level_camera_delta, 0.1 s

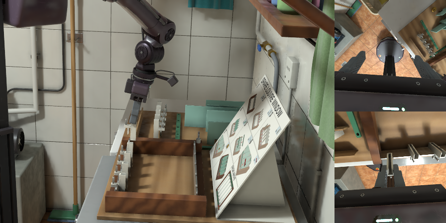R -79 528 1500, -20 98 1, -3 0 -100, 13. L -144 190 2021, 0 100 0, 68 0 -74, 110. Base. Camera 669, 1 32 95, 100 -4 0

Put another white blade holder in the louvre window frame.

R500502499500500500487 L500500500 B500500500
